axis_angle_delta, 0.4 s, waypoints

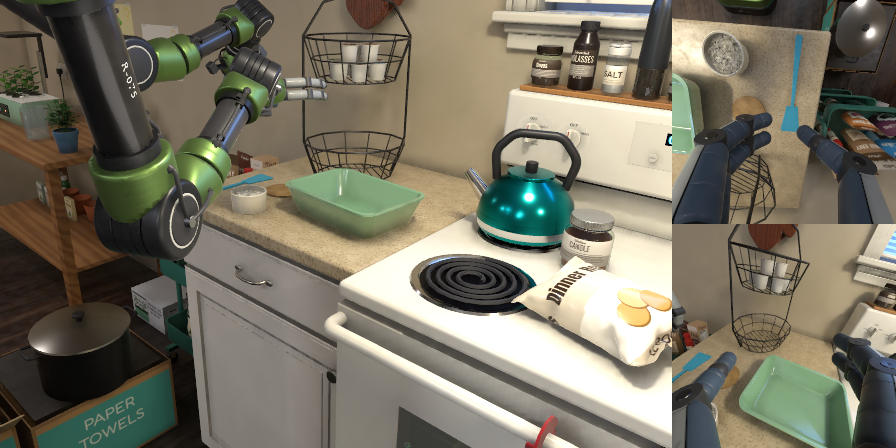R 653 64 1192, 96 18 -23, 24 -92 30, 106, tips 0 -62 146, 12 61 147, -12 61 147. L 714 335 1111, 0 0 -100, 2 100 0, 27, tips 0 23 145, 12 -21 147, -12 -21 147. Camera -168 -792 1406, 68 62 -39, 67 -74 1

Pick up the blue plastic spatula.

right position: -5.7 8.6 -7.8; rotation: 0.63 0.76 0.16 20.6; gripper: 10.6; thumb: 0.0 0.0 0.0; index: 0.0 0.0 0.0; middle: 0.0 0.0 0.0
left position: 0.0 -0.1 -0.7; gripper: 2.7; thumb: 0.0 0.0 0.0; index: 0.0 0.0 0.0; middle: 0.0 0.0 0.0
